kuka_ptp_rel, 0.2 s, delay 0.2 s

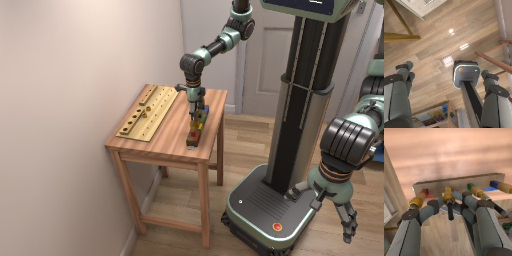R joints -21 10 109 9 -90 157, 291 -284 110, -3 -1 -100, -89 -44 4, 11, tips 0 -14 145, 12 15 146, -12 12 146. L joints 22 15 86 15 -108 89, 524 335 253, 0 0 -100, 0 -100 0, 126, tips 0 75 145, 12 -74 147, -12 -74 147. Torso joints 922. Base. Camera 972 410 850, -52 -56 -65, -69 72 -6

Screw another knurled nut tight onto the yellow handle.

R: GRIP(0.0)
